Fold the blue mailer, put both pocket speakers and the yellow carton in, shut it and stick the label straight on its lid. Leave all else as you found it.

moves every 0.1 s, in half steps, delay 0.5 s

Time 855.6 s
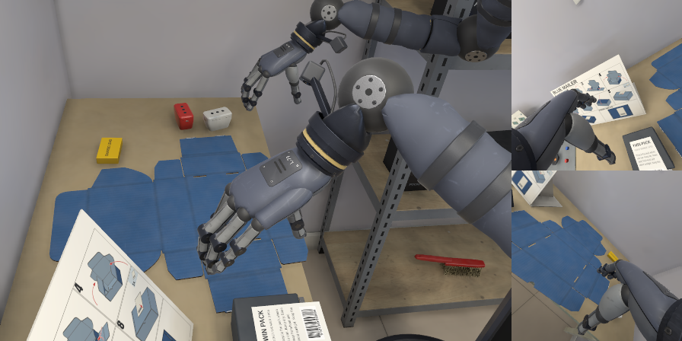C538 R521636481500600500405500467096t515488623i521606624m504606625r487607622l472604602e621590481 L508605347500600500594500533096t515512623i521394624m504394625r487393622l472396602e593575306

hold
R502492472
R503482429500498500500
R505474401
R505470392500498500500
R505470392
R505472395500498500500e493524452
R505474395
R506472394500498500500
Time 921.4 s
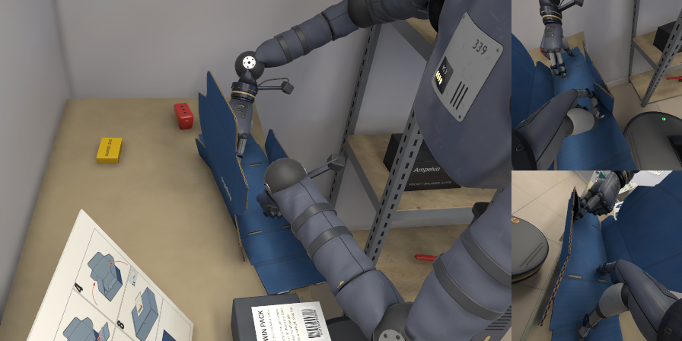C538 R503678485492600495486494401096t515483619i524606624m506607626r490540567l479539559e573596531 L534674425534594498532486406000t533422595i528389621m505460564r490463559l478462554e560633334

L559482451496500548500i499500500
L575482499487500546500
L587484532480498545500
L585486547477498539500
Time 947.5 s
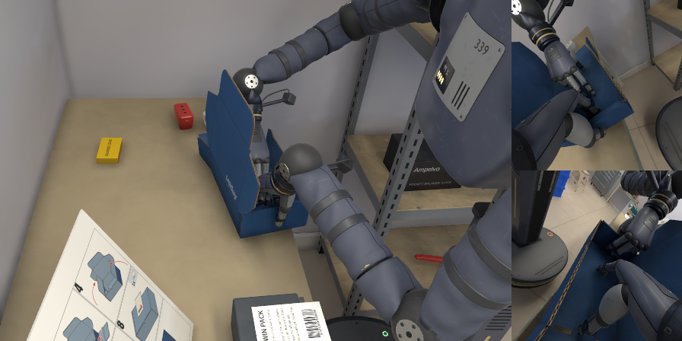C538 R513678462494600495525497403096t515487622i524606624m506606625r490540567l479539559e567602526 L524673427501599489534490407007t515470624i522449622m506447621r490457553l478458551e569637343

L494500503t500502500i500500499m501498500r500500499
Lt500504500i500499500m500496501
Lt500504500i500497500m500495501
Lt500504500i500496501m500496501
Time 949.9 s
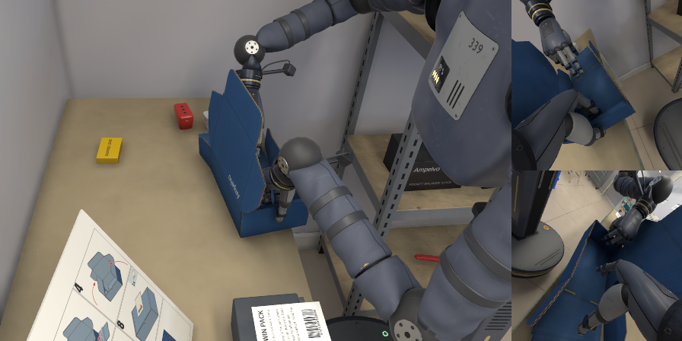C538 R507665481486599495519497402096t515488623i524606624m506606626r490540567l479539559e572587535 L524669426504599490535490407009t515469625i524446626m506444626r490460566l479461559e569638343

R507488510
Lr500500497
Lr500500497l500500498
hold
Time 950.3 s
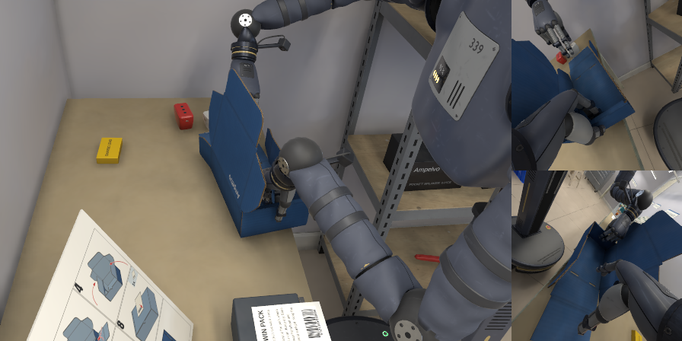C538 R505655497486599491522494403096t515488623i524606624m506606626r490540567l479539559e574580537 L524669426504599490535490407004t515465624i523446625m505446625r490460564l479461557e569638343

Lm504515492r500499497l500500498
L503500500
L504500498
Li494516492m501514492r500499499l500499499
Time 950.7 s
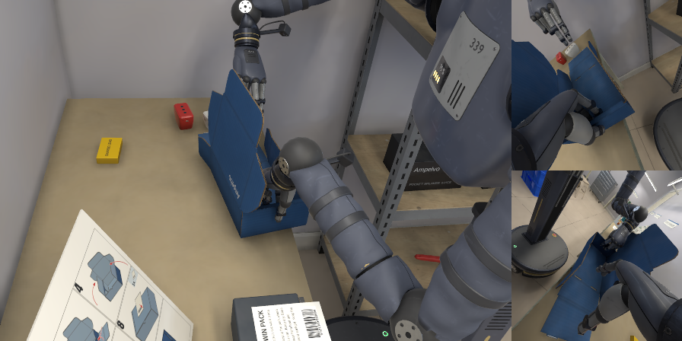C538 R508651500489599489528492404096t515488623i524606624m506606626r490540567l479539559e575577538 L524669426504599490535490407004t514466624i525447625m501447624r490460561l479460554e569638343

hold
hold
Lm504515491r499499499l500499499
Rt505503501i500502499
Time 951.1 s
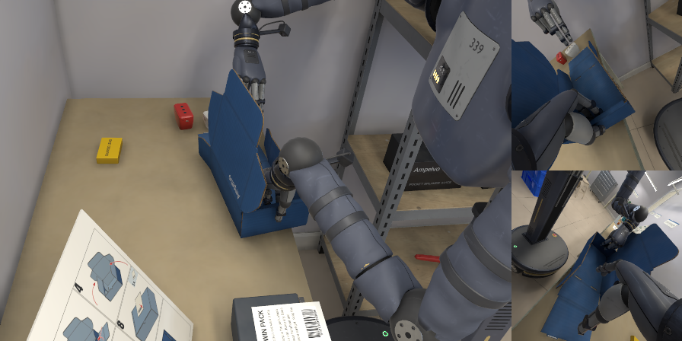C538 R508651500489599489528492404096t515488623i524606624m506606626r490540567l479539559e575577538 L524669426504599490535490407004t515466624i526447625m504447625r490459558l479460552e569638343

Rt533524502i500508497m500508499r500499506l500500501
Rt557554489i501524486m500519495r499507531l500500514 Lt502467485i492517492m501513493r500499499
Rt554581469i502530480m499533487r495548553l492521540
Rt518590453i502527479m498537480r493592534l481562538
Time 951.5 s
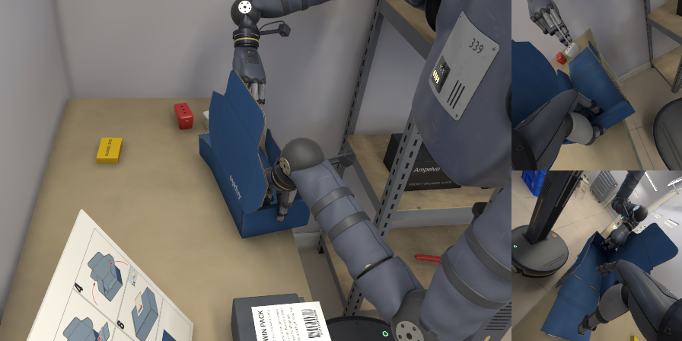C538 R508651500489599489528492404096t515488623i524606624m506606626r490540567l479539559e575577538 L525669426504599490535490407003t515466624i527448625m501447624r490458557l479459551e570638342

Rt486569460m498524485r494593504l480582511 Li491518490m499512494
Ri501507492m499511490l487560491
Rt487511495m500501498r500517490l497520490
Rt493499505i501493507m500480512r501495504l500502498 Li494517491m498511494
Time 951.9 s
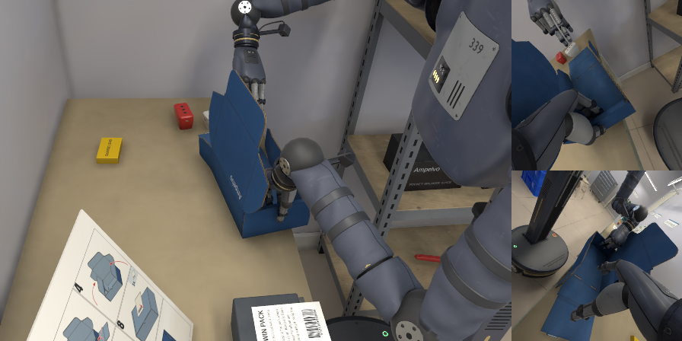C538 R508651500489599489528492404092t547508625i524615620m506614624r490538576l479538562e575577538 L525669426504599490535490407004t516466624i527448625m505447624r490458556l478458551e570638342

Rt493489513i502481515m500424517r503447517l502482510
Rt485483516i503479515m501395480r506406490l512440505
Rt479482513i502483511m501415446r506412452l518424474 Lm499512494
Rt481487507i501490505m501462443r504450442l513443454
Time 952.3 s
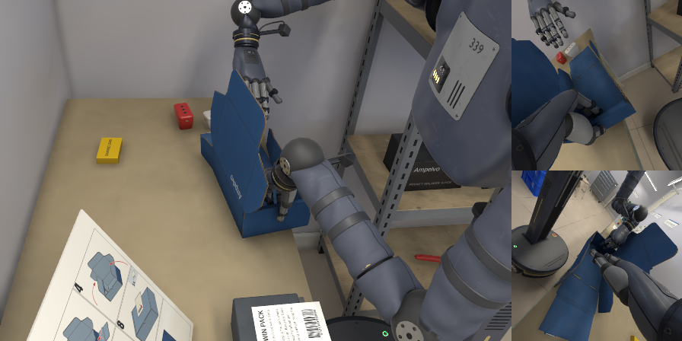C538 R508651500489599489528492404031t563599577i526642600m504649606r483635607l460614594e575577538 L525669426504599490535490407004t516466624i525448625m507447625r490457556l478458550e570638342

Rt488493503l508480457
Rt496497500i500498500m500501491 Lt504467485i493518491m500513493
Rt499498500i500499500r500501494
R511502480500502497500t500498500i500502499m500500499r500502496l501500498 L494500486500502500500
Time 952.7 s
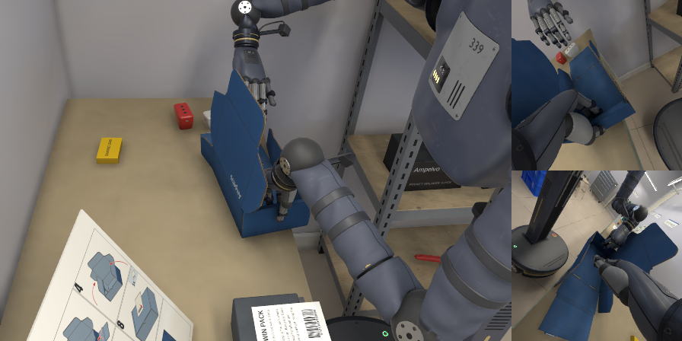C538 R508651500489599489528492404000t551592588i528623616m504578622r486586621l464594602e575577538 L525669426504599490535490407004t515466624i526448625m506447625r490457556l478458550e570638342

R525506444498506493500i500503498 L482500461500504500500
R533510424498510490500t500499500i501504497 L472500439500506500500
R531512425500512489500i501503498r500500499 L471500432500506500500
R525520438503508491500i501503498 L469500433499506499500
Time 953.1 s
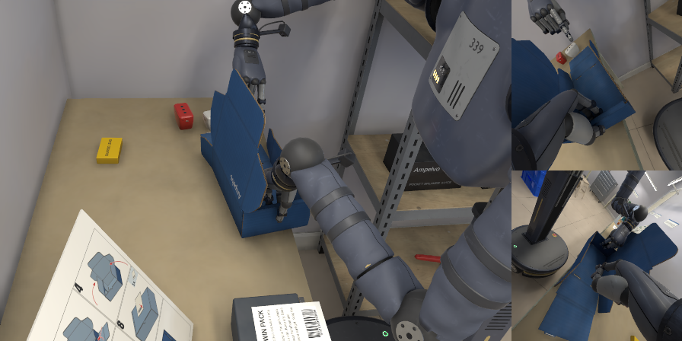C538 R508651500489599489528492404000t533580595i528609623m505540565r490536563l478537556e575577538 L525669426504599490535490407004t515466624i526448625m505447625r490457556l478458550e570638342

R514532453504502496500i500504497 L470500436499506499500
R503550465506498500500i500504497 L470500436500508500500
R495572473509496503500i500504497 L470500436500508500500
R495566482509498503500i501504497 L468500435499506499500
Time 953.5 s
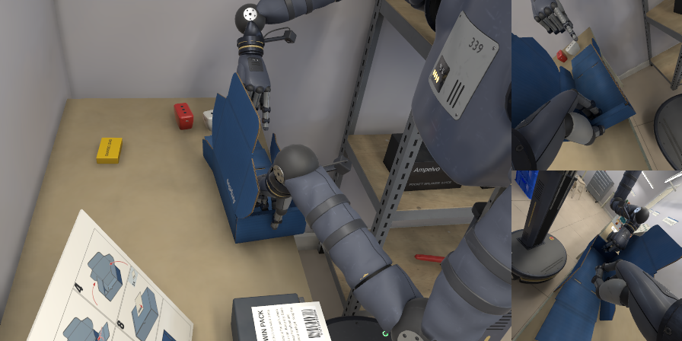C538 R512652491493599489524491403000t533578595i528607624m505540564r490538559l478537554e576577539 L521669419503599490533490406004t514466624i524448625m505446625r490457556l478458550e568637336

R497534492i501504497e491518492 L468502435500506497500
Ri501504497 L477506448499504499500
L489516476
Ri500504497 L498526493494500500500
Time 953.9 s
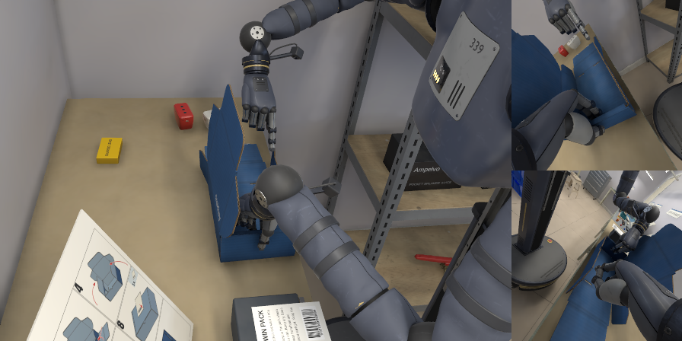C538 R516659480497600492521493402000t533578595i528606624m505540564r490537559l478537554e574583537 L515669405502599490528490404004t514466624i524448625m505446625r490457556l478458550e566634326

Ri500504497 L498536496493500499500
Ri500504497 L498540496493500496500i496513494m499515492
Ri501504497
Ri501504497 L501530493497498497500
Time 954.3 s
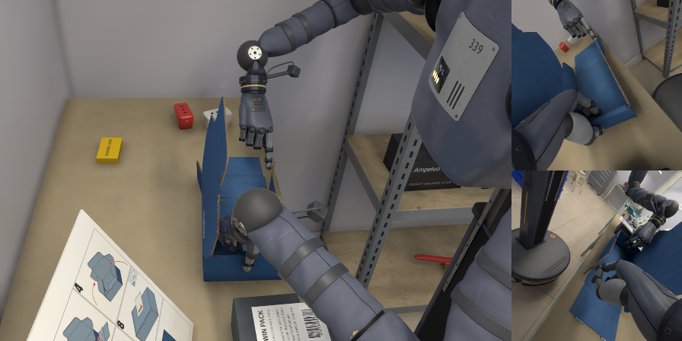C538 R515668478495600496522497402000t533578595i528606624m505540564r490537559l478537554e572589534 L509669392503599490523490403004t513465624i524448625m505446625r490457556l478458550e564630317

Ri501504497
Ri501504497
Ri500504497
Ri500504497
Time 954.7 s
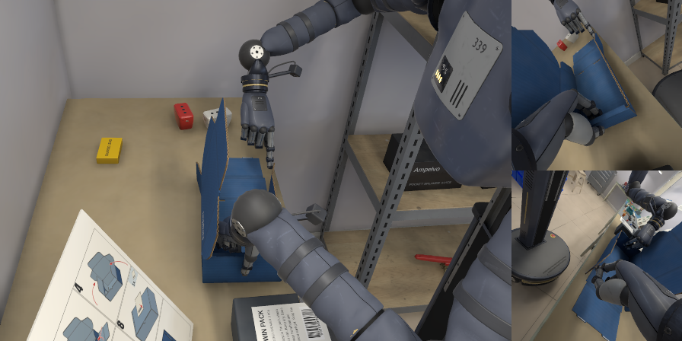C538 R516668478495600496522497402000t533578595i528606624m505540564r490537559l478537554e572589534 L508670392502599488523488403003t513467624i524450624m506447623r490457556l478458550e564630318

R494500497i500504497
R493500499i501504497
Ri501504497
Ri501504497
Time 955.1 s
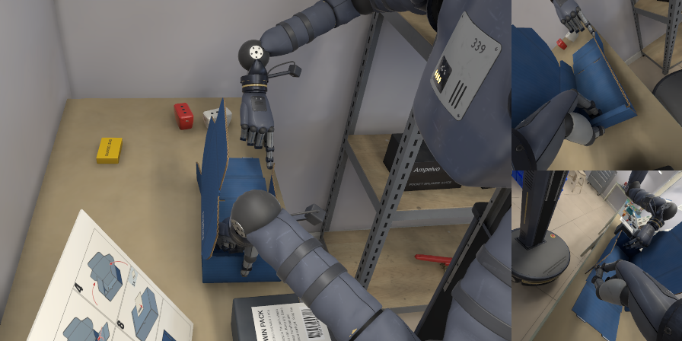C538 R515668478495600495522497402000t533578595i528606624m505540564r490537559l478537554e572589534 L508671392502599488523488404003t513467624i523450624m509448623r490457556l478458550e564630318

Ri500504497
R497500503i500504497
R499496527501506499500i500504497
R506494549501514499500i501504497
R530498536500516500500i501503497
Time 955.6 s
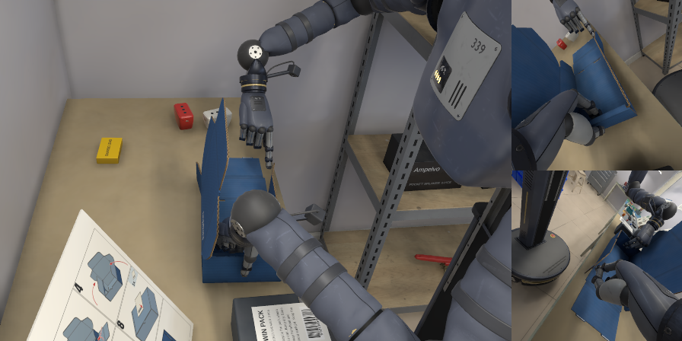C538 R515668478495600496522497402000t533578595i528606624m505540564r490537559l478537554e572589534 L508671392502599488523487404003t513467624i523450624m509448623r490457556l478458550e564630318

R547504503500514500500
R533510465499508499500i500502498
R502514445499504499500i500502499
R462516462496502496500
R432516488493502493500
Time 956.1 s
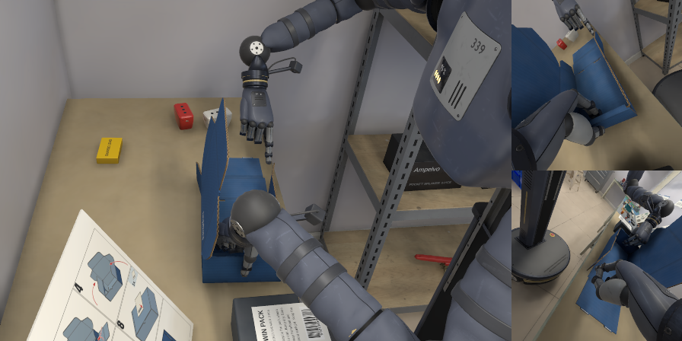C538 R516667483496600496517497401000t533578595i528606624m505540564r490537559l478537554e574585536 L508671392502599488523488404003t513467624i523450624m509448623r490457556l478458550e564630318

R422516487491504492500
R428518468495506490500
R446514447502504486500
R464508428511502483500i499500500
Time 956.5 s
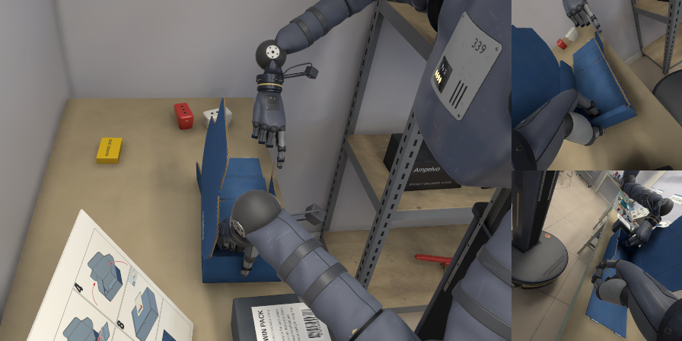C538 R522669479495600496510496401000t533578595i529610621m505540564r490537559l478537554e577582537 L508671392502599488523488404003t513467624i523450624m509448623r490457556l478458550e564630318

R486504418516500480500e443528461
R507502419520498475500e445520462
R529498428527494471500
R540494442533494471500
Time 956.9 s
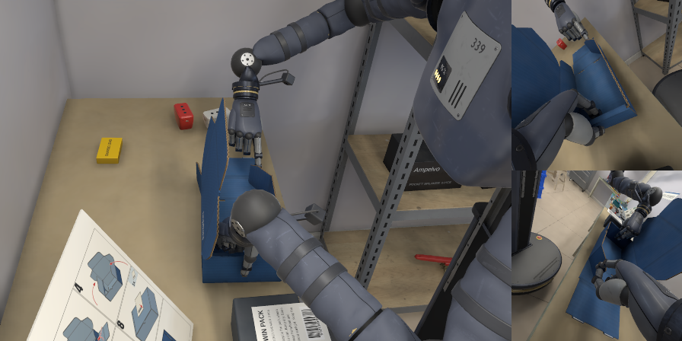C538 R509672474501600491507491401000t533578595i530610621m505540564r490537559l478537554e569597530 L508671392502599487523487404003t513467624i523450624m509448623r490457556l478458550e564630318

R529496466522496482500i500502499
hold
R500502500500500497500
Ri501502499
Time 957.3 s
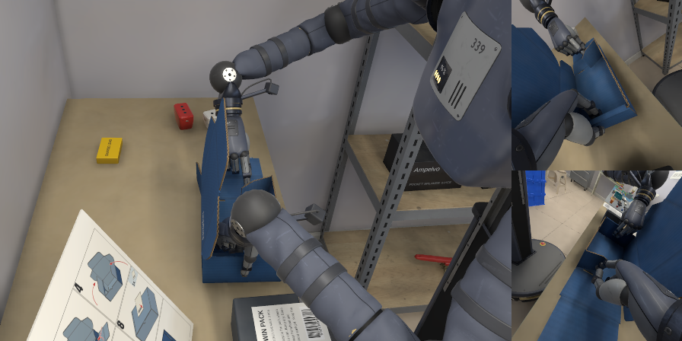C538 R506673459516599501506500400000t533578595i529609622m505540564r490537559l478537554e557604521 L508671392502599488523487404003t513467624i523450624m509448623r490457556l478458550e564630318

hold
hold
hold
R474502522485504513500i501500500
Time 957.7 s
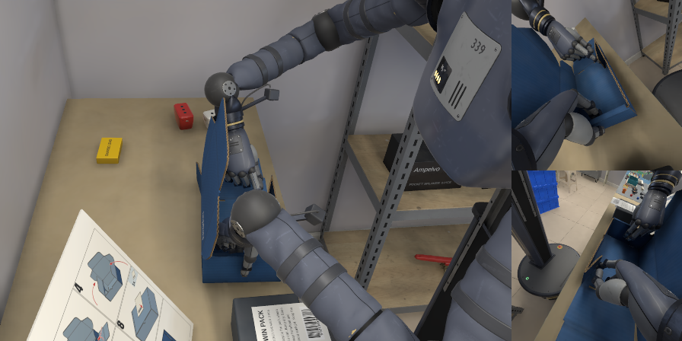C538 R512672452529594517511514402000t533578595i528609621m505540564r490537559l478537554e551606516 L508671392502599488523488404003t513467624i523450624m509448623r490457556l478458550e564630318

R454502550471508525500
R460502575472522524500
R476504587479536516500
R480502591483544512500
R478500588485544510500i500499501
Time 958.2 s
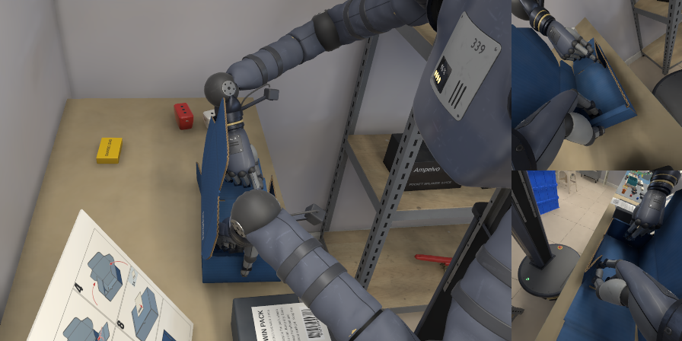C538 R513672452530594517510514402000t533578595i528611621m505540564r490537559l478537554e551606516 L508671392502599488523487404003t513467624i523450624m509448623r490457556l478458550e564630318

R459498582489542512500
R440498570493542513500
R428498536496538513500
R422502501496532510500e483516486
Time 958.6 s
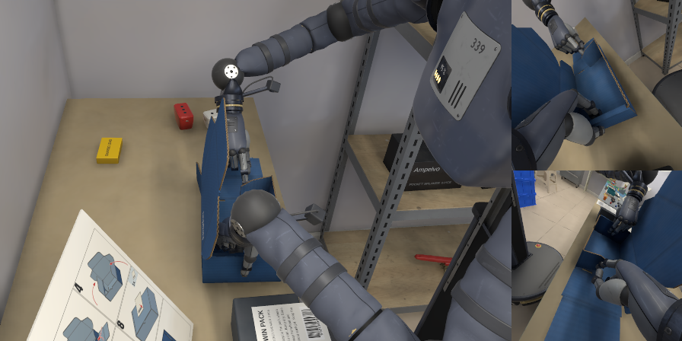C538 R505673465515599495494496400000t533578595i529611621m505540564r490537559l478537554e562601525 L508671392502599488523487404003t513467624i523450624m509448623r490457556l478458550e564630318

R414506466499522504500e455526472
R419510443501514499500
R464508445501508499500
R520506461501502501500
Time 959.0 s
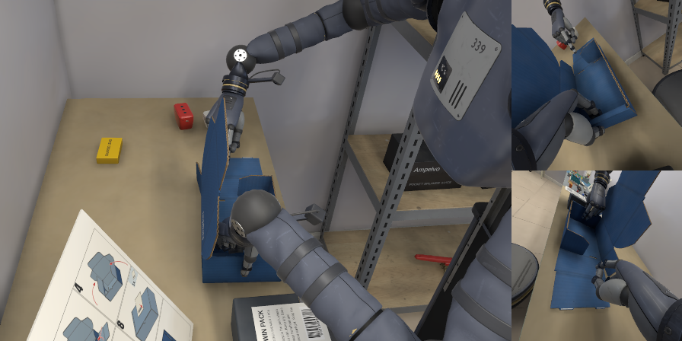C538 R496672482503599484463486408000t533578595i529610622m505540564r490537559l478537554e570597530 L508671392502599488523487404003t513467624i523450624m509448623r490457556l478458550e564630318

R558506488499496507500
R568506506495490514500
R565508498495486520500i500501499
R559512475496484521500
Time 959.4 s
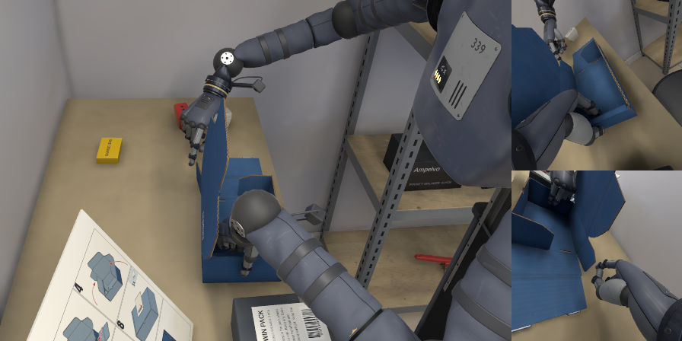C538 R479673478496598482448483416000t533578595i529610622m505540564r490537559l478537554e562602524 L508671392502599488523487404003t513467624i523450624m509448623r490457556l478458550e564630318

R548512452504488523500
R536510441508494524500i501499500
R521506446511500518500
R507502457513504509500
